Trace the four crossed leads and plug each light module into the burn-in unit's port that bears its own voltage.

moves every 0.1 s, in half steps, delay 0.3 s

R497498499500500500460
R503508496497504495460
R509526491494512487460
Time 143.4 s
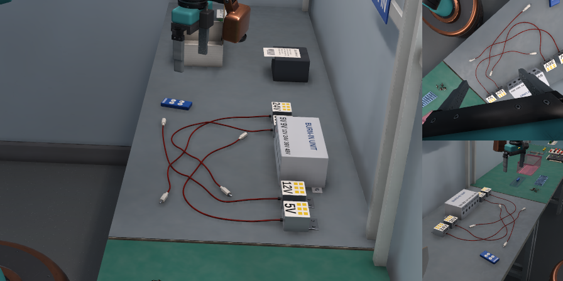C529 R488650613500600500541500591110

R521552484489524476460
R530578475482536466460
R538594467474544459481
R540602464469548457500
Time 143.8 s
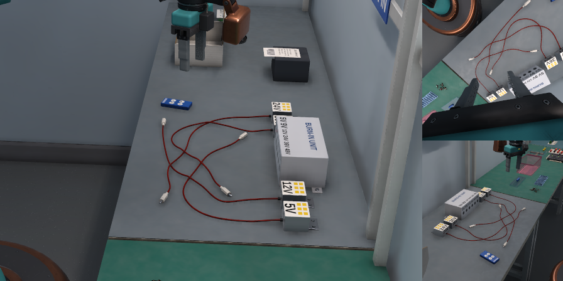C529 R489654612505600497546500589043

R540606462465550457500
R540608462463550458500
R541610459459548459500
R541614456456548463500
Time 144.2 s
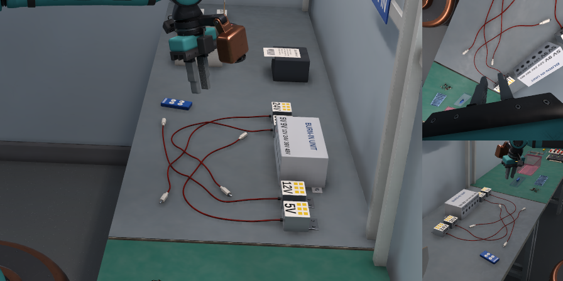C529 R496670606523595478567501574024

R541620456456544467500
R541620456459538473500
R540610462466526478500
R534590469474516486500
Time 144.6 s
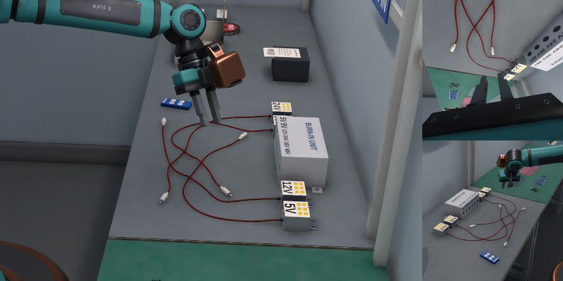C529 R503688599531581450585500553024

R523562478
R509534487491502495500
hold
hold
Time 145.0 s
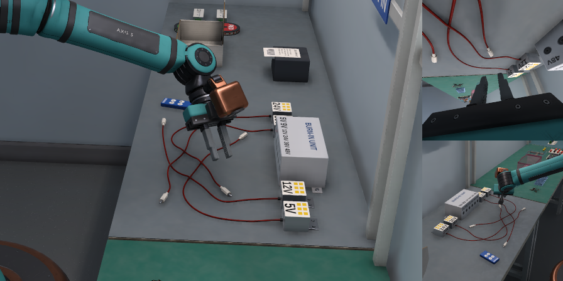C529 R509704594531569434590500543024

R497498499500500500500
hold
hold
hold
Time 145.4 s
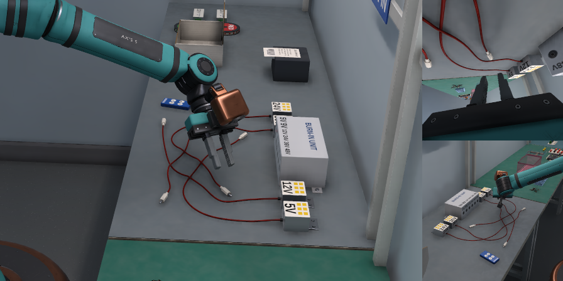C529 R509706593532567433590500543024

R497494499
hold
hold
hold
R497500499
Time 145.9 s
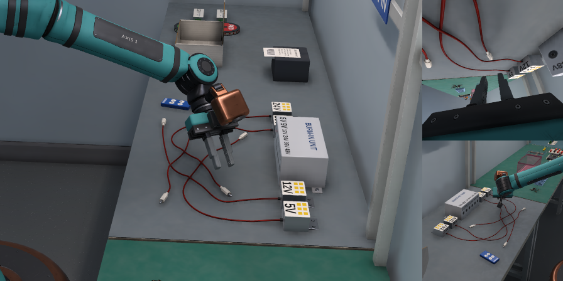C529 R509706593532567433590500543024

R500518496500494500500
R501542493500490500500
R502560490500488500500
R502568490500488500500
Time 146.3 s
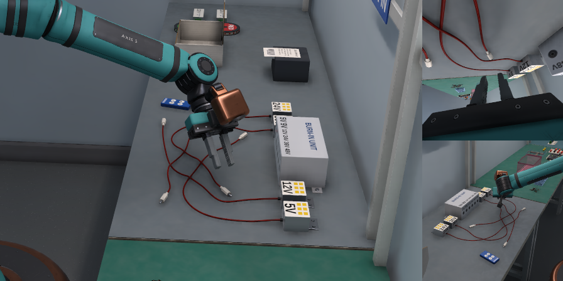C529 R509706593532567433590500543024

R501562493
R498550496
R499530498
hold
